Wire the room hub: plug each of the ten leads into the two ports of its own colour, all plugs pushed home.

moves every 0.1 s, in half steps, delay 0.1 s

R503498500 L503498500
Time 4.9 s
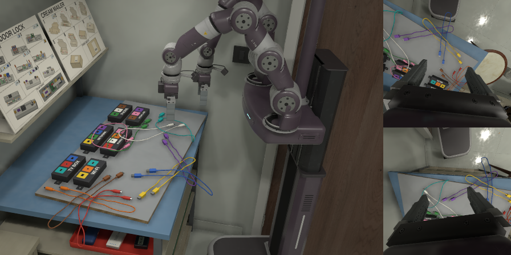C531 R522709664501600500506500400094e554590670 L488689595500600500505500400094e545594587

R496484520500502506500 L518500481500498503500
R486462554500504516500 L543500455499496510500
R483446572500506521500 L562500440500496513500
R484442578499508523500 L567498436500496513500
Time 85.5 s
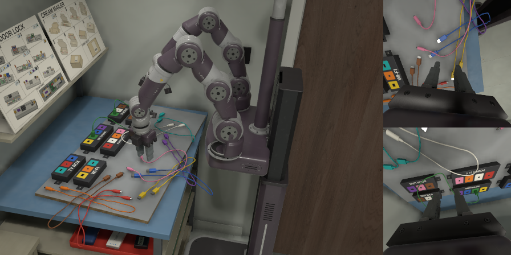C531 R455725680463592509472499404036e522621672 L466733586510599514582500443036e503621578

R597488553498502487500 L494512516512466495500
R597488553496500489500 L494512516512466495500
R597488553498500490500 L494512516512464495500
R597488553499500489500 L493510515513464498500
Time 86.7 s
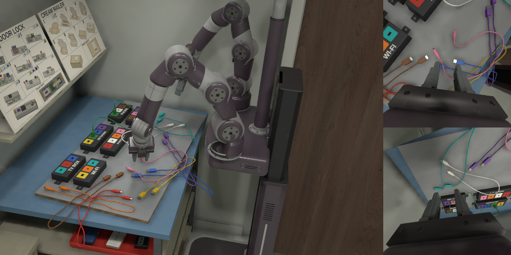C531 R496721702477597506472500404036e550612676 L460742596491589545598500520036e494628573

L491510513512466505500
L490510512513466506500
L488510511513464506500
Re500498500 L488510511512464508500e516520506
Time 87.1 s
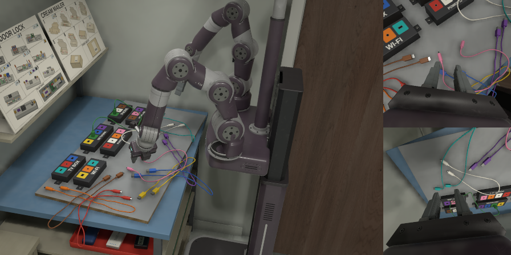C531 R496720702477597507472500404036e550612676 L457745599476583549589499545036e494631572

L488510511511464509500
L488510511511466509500
L489514509511466509500
L489520509509466508500
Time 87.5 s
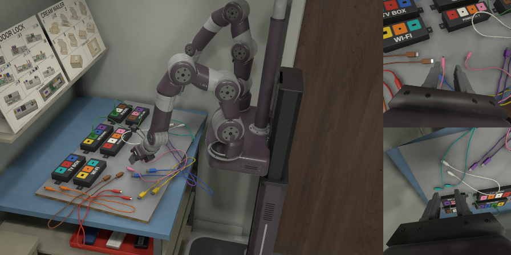C531 R496720702477597507472500404036e550612676 L454748602458577547575500567036e497636574

L492530504505474507500
L496536502503484505500
L500526500
L500510500
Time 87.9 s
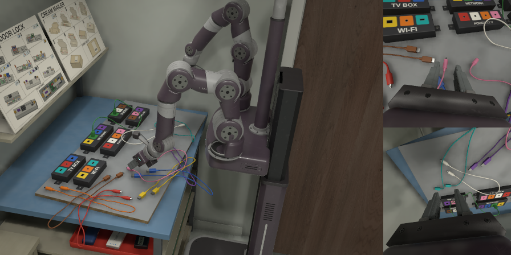C531 R496721702477597507472500404036e550612676 L452755603447573543562499578036e495644577

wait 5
R501500498 L501498498
hold
R501498498
hold
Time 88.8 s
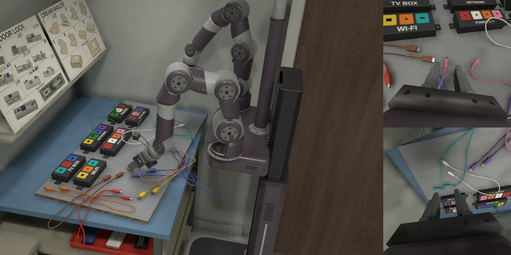C531 R496721702477597507472500404036e550612676 L452755602447573543562500578036e495645577

hold
L488508508500500500486
L477516515499502502500
R500500500 L478524513497504500500
L484526510
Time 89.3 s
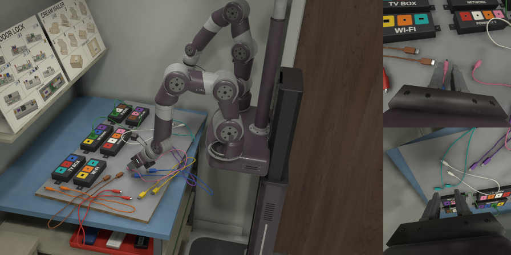C531 R496720702477597507472500404036e550612676 L450757604447573543563500578022e493647579

L493520505
L500510500
hold
hold
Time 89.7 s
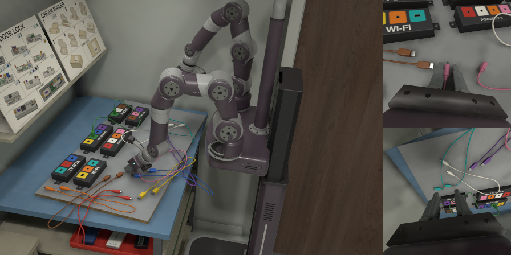C531 R496721702477597507472500404036e550612676 L447762606448574543564500577022e490651580

L503498500500500500478
hold
hold
hold
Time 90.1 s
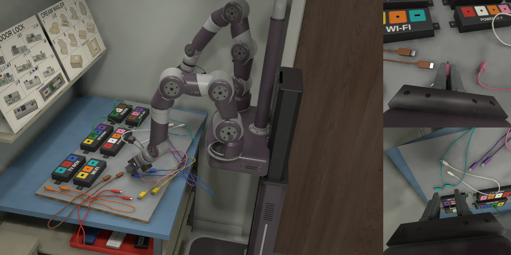C531 R496721702477597507472500404036e550612676 L447762606448574543564500577011e490651580

hold
hold
L500478500500500500505
L500458503500504500500
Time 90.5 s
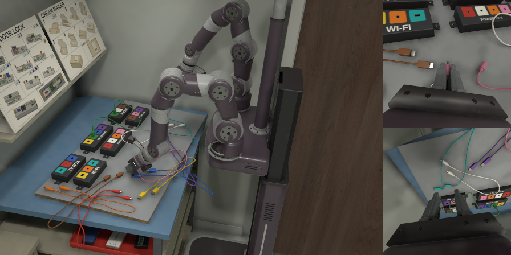C531 R496721702477597507472500404036e550612676 L447762606448574543564500577011e490651580

L502448513497514495500
L502450523492524491500
L501466527489530488500
L499484528488534490500
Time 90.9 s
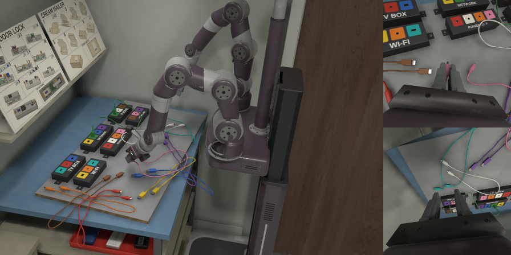C531 R496721702477597507472500404036e550612676 L447751609457578545573500568012e494642580

L499494528488534490500
L501494527487532491500
L502494525487532491500
L502494525487532494500
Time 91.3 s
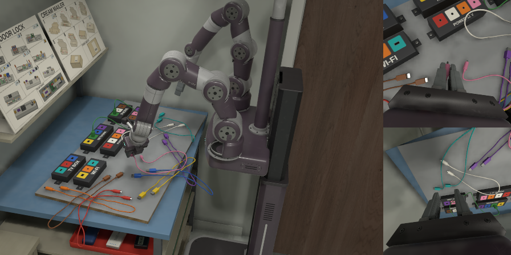C531 R496721702477597507472500404036e550612676 L447750615475585545588500548012e490637584

L501496524487532494500
L501494524485532496500
L501494524485532496500
L501494524484532497500
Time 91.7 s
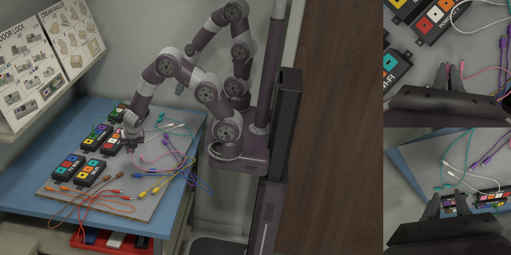C531 R496721702477597507472500404036e550612676 L447749621489591540597500525012e486636589

L499494523483532499500
L499494523483534499500
L499494523484532500500
L500494521484532500500
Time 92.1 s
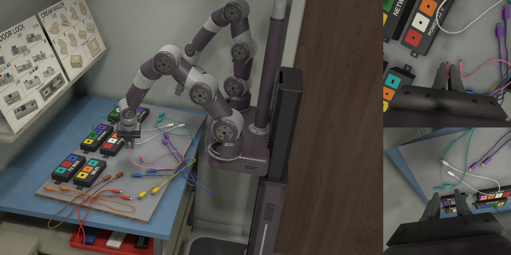C531 R496721702477597507472500404036e550612676 L446748626500596529600500500012e485637595

L499494520483532501500
L496494520485532503500
L495494522486532504500
L495494522485532505500
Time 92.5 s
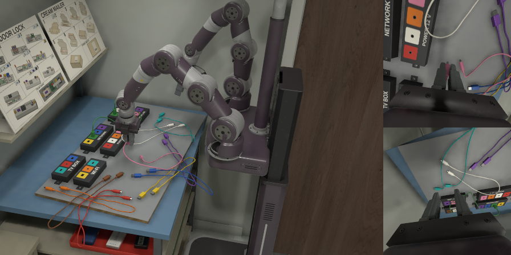C531 R496721702477597507472500404036e550612676 L445747631504599516597500476012e485638602

L495494522485532505500
L496492523486532507500
L495492522485532508500
L495492522485530508500
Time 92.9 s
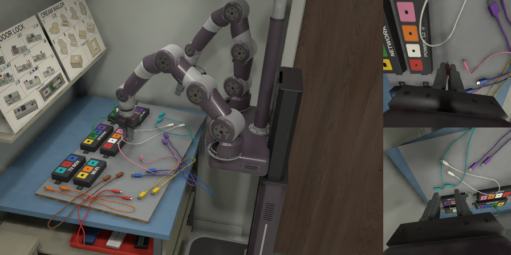C531 R496721702477597507472500404036e550612676 L444746636502600504588500453012e486640608

L493494523487532510500
L493494523488532511500
L492492522488532511500
L492492522490532512500
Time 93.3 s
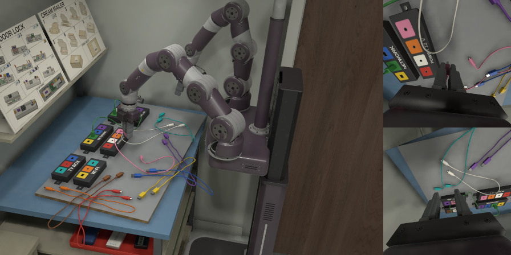C531 R496721702477597507472500404036e550612676 L442745641494600494574500433012e488642614

L492492525490532512500
L492492525491532513500
L491492523491532513500
L492492525493532515500
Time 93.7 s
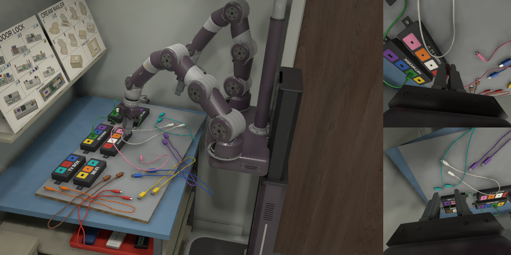C531 R496721702477597506472500404036e550612676 L440743647483598489555500416012e490643619

L492492525493532515500
L491490526494532516500
L491490526494530516500
L491492526494530516500
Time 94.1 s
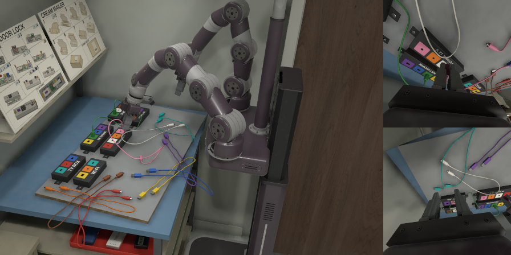C531 R496721702477597506472500404036e550612676 L437742653469594489533500406012e493643622

L491492526497532516500
L491490526499532517500
L492490528499532517500
L492490528500532516500
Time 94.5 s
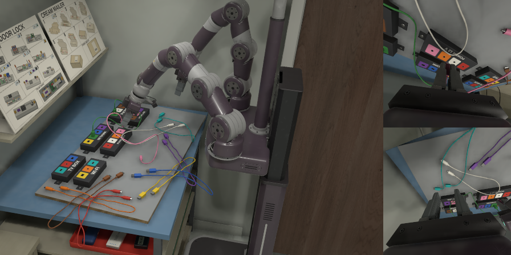C531 R496721702477597506472500404036e550612676 L435740660455589496509500400012e496643624

L492490528501532517500
L491492529501532517500
L493498530503532515500
L494508529505530515500
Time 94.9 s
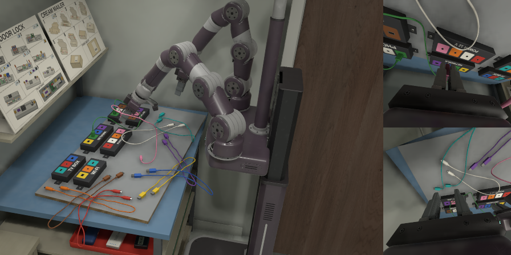C531 R496721702477597506472500404036e550612676 L432739667445583508484499401012e498642625

L497522519504520511500
L501530508502510504500
L502522501502506501500
L501506498
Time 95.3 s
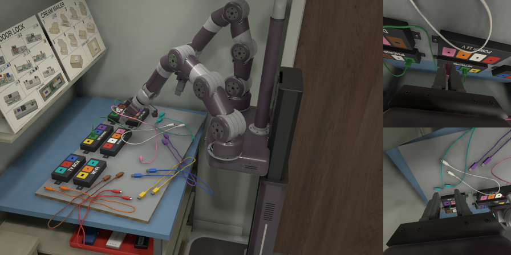C531 R496721702477597506472500404036e550612676 L432744671442580517471500404012e497646626

L501498498
hold
hold
hold
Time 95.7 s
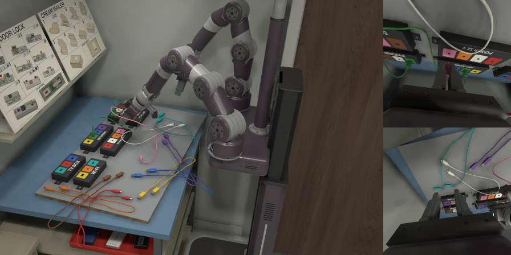C531 R496721702477597506472500404036e550612676 L432745671442579518471500404012e497647626

hold
hold
L501498496
hold
hold
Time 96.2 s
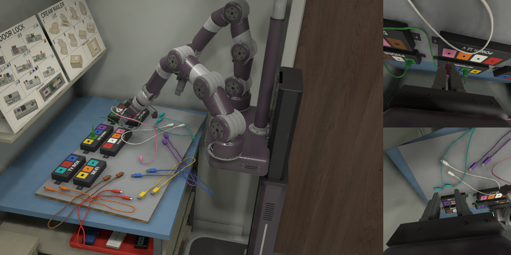C531 R496721702477597506472500404036e550612676 L432745671442579518471500404012e497647626

L503498497
hold
L501500498499500502490
L500510497500500503500e496508507
L498520499499500504500e494516510
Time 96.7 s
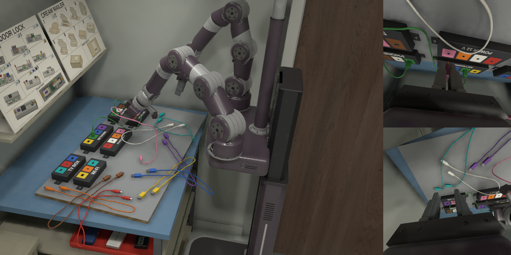C531 R496721702477597506472500404036e550612676 L432745671441579518471499404011e497647626

L496526499499500504500e492522512
L497526500499500504500
L498518499
L501512498
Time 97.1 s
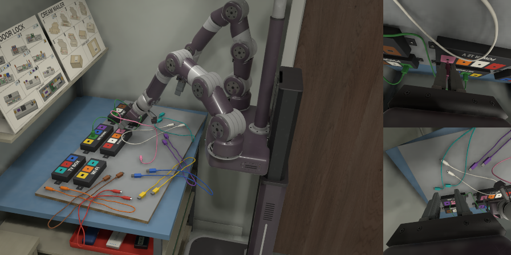C531 R496721702477597506472500404036e550612677 L431751671439578517471497404011e495652629

L503506497502500501500
L503506497
L501506496
L500508497
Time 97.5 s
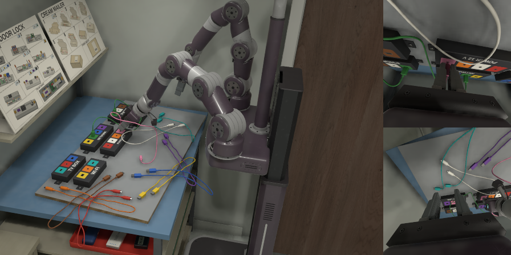C531 R496721702477597506472500404036e550612676 L431752671438577517471498404011e495654629

hold
hold
hold
L501510496
L501518496500500497500
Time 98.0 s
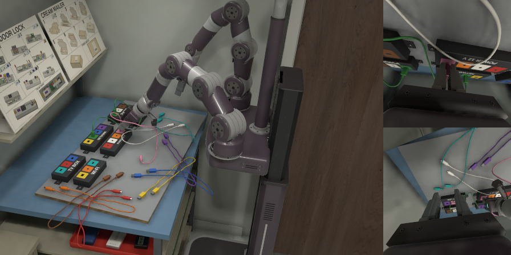C531 R496721702477597506472500404036e549612677 L431753671438577517471498404011e495654629

L505526494498500496500
L508534491498500493500
L509538489498500490500
L510534488
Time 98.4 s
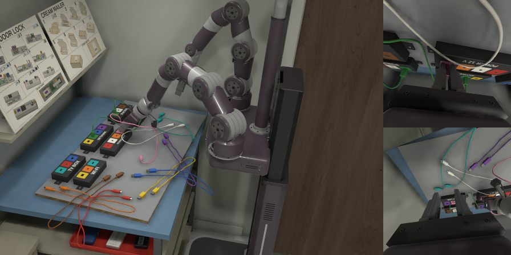C531 R496721702476597507472500404036e549612677 L430754671438576518471499404011e494656629

hold
L509532489
L508524491495500493500
L505516494
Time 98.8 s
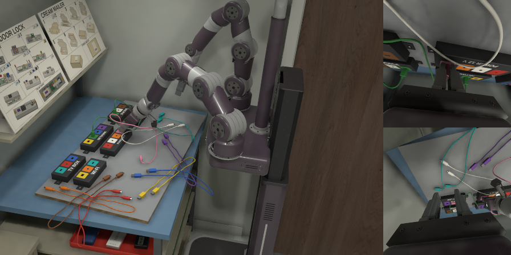C531 R496721702477597506472500404036e549612677 L431754671438576518471499404011e494656629

L505514494497500495500
hold
hold
hold
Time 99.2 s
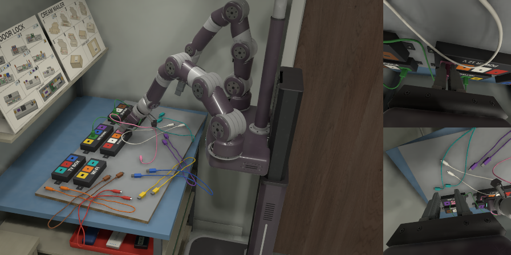C531 R496721702477597506472500404036e549612677 L430754671438577517471498404011e494655629

R490506478500484497500 L504506495498500499510
R478514455500468497500 L504496495500500500500
R474518447500464497500 L508486496
R476518448500464497500 L519472493500500500500
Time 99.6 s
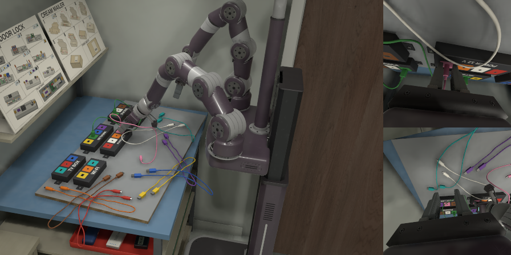C531 R493723696478597503486500401036e547612677 L431754671438576517471498404021e495655629

R479516448500462497500 L536446489
R479514448498462499500 L544420485
R480516446498464499500 L544414477498498493500
R477518447501462498500 L537422469495494485515
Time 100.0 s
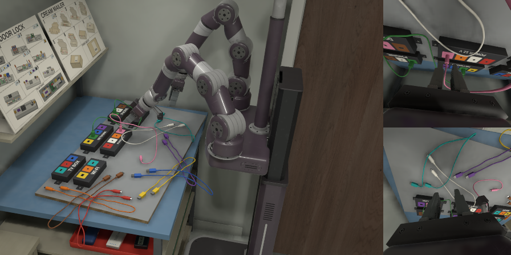C531 R488727686480598497514500401036e540614677 L439741668438577517471498404021e501645626

R474518447501462498500 L528450458494490476500
R473516448500462497500 L524476450492490469500
R477516449500464497500 L527488434493490468500
R480518449501464498500 L532490417495490472500
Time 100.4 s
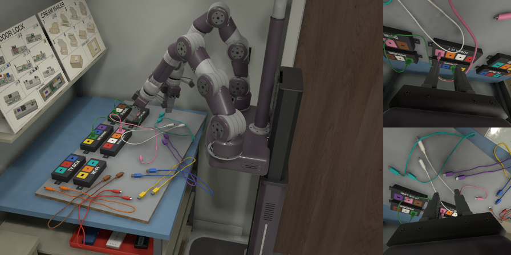C531 R482731675484598493541500409036e532617674 L445731659453588510477498403036e504632619

R479516448501462498500 L533486405497492479500
R477514447501462498500 L533486399497494485500
R477516449501462498500 L531486398498496490500
R478518452501462498500 L530486400498496493500
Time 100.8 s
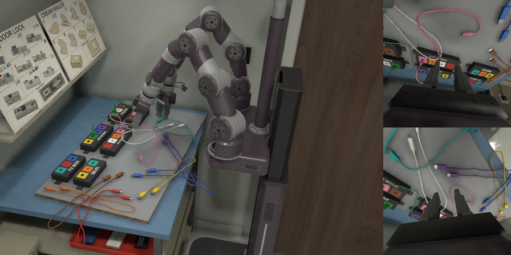C531 R477735664488599490565500424036e525620671 L451729638465594506482500402036e506624608

R478518452500464500500 L530486400497496495500
R476516451500464500500 L530486400498496496500
R478516452503464500500 L532486401500496494500
R478516452503462500500 L532484401498496493500
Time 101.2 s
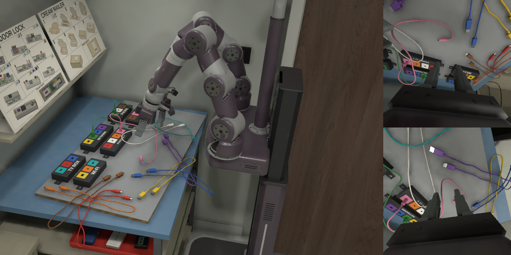C531 R472739654493599489583500445036e517625666 L458726617468595505484500401036e512617595

R478516452501462498500 L530484400497496495500
R478518452503464500500 L530484400498496496500e542488454
R478518452502464501500 L530484400498496496500
R478516452502464501500 L532484401497496495500
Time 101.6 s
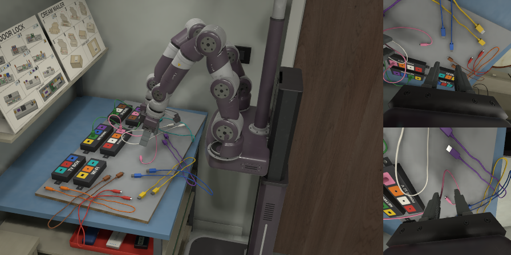C531 R466744643497599490596500470036e511630660 L464723595472596504487500401036e520613584

R478516455503464500500 L532486401497498495500
R478518455503464500500 L527488410498498496500
R478524455502464501500 L517492443498498496500
R478530458502466501500 L508496478
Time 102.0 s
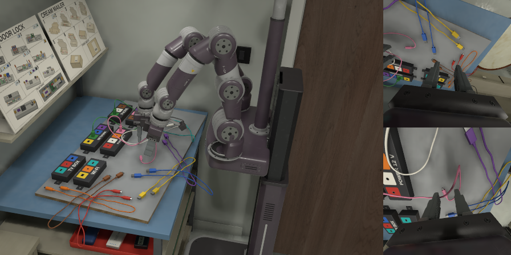C531 R461748632500600491600499498036e505637653 L470721576475597504488501401036e528611578

R485540471502476501500
R492544485500486503500
R498530496 L503498500
R503510500
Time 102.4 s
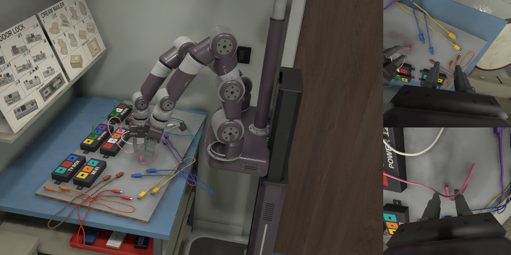C531 R458757627501600493599500515036e500645647 L470721574476597503488500401036e529611577

hold
hold
hold
hold
hold
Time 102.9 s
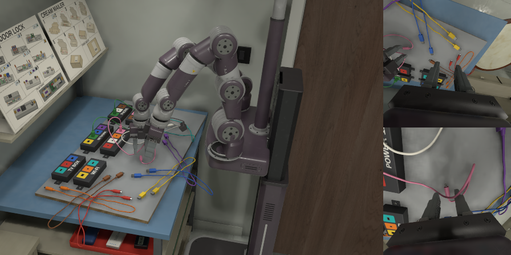C531 R458758627501600492599500514036e500646647 L470720574476597503488500401036e529611577

R503498503 L503498503
L503498505
R502498504
hold
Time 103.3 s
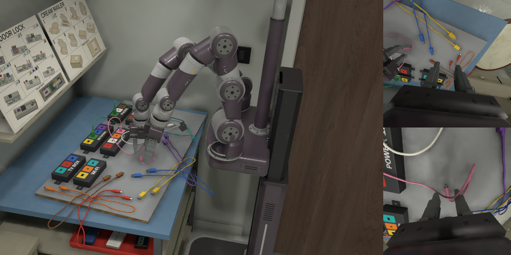C531 R458758627501600492599500514036e500646647 L470720575476597503489500401036e529611577

R502498501
hold
R503504505500500500490
R501518514498500499490
R500528518498500499490
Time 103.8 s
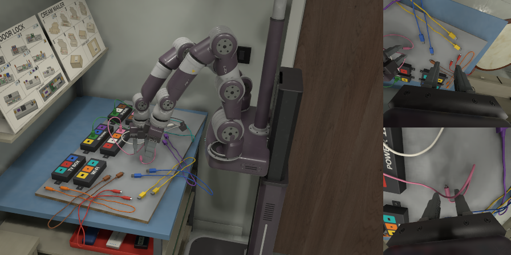C531 R458758627501600492599500514036e499646648 L470720575476597503488500401036e529611577

R498532514500500500496
R501528508
R503516505
R503506503
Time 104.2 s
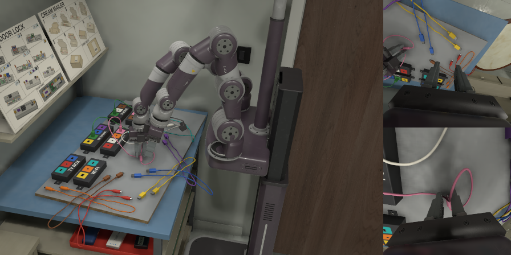C531 R458765630502600492599499514021e496651648 L470721575476597503489500401036e529611577

hold
hold
R502504501500500500490
R502504501500500500490
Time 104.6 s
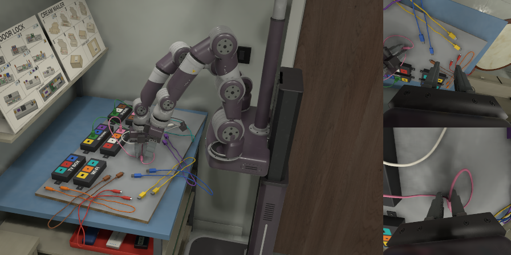C531 R458765630501600492599500514021e496651649 L470720575476597503489500401036e529611577

R503504503500500500491
R506502502501500498493
R507502504500500497494
R507504504500500497494
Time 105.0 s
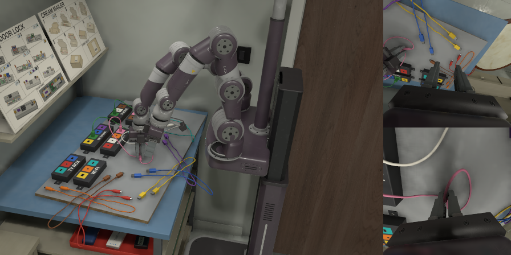C531 R457765630500600492599501514012e496651649 L470721575476597503489500401036e529611577

R509504502501500498494
hold
hold
R509482502500500497505 L500498513500486494500
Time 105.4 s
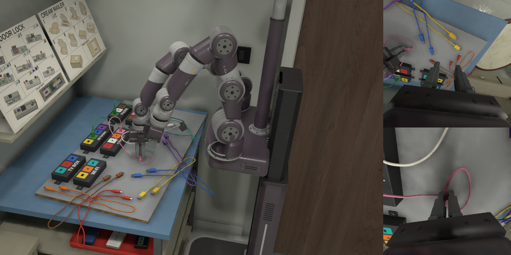C531 R457765630500600492599501514011e496651649 L470721575476597503488500401036e529611577

R509456502 L496498523500472487500
R503424500493504499500 L495498527500470484500
R504406498486508498500 L495500527500470484500
R508420494479514497500 L497500529502468486500
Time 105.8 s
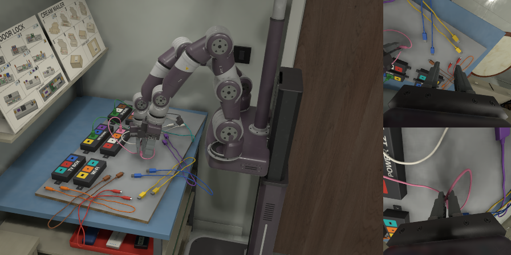C531 R458756630501599490599500513012e500645650 L469721578483599499504500400036e525612579

R508446491474520496500 L495498530502468486500
R505464491470522498500 L494498529504470485500
R505474491467522498500 L494500529506470484500
R505480491467522501500 L494500529506470487500
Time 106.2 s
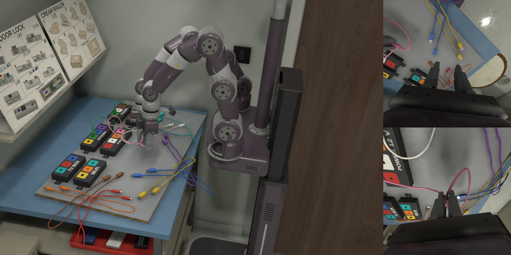C531 R459743628500596472600500499012e505637657 L468721584495600498528499404036e519613581

R506480492469520503500 L494498529506470487500
R505482494475518505500 L494498529508470488500
R502486494480514504500 L494498532509468487500
L494498532510468488500
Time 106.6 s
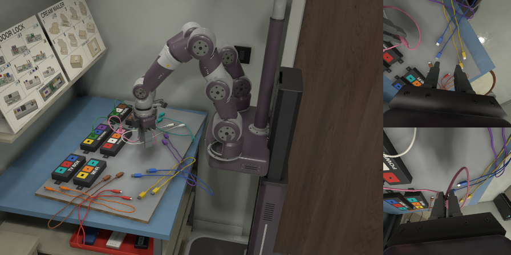C531 R459739626492587452599500483012e508635662 L466721591506600503550499413036e512616582

R503496500496502499500 L493500530510470488500
L493500530510470488500
L493498530511470491500
L493498530512470492500
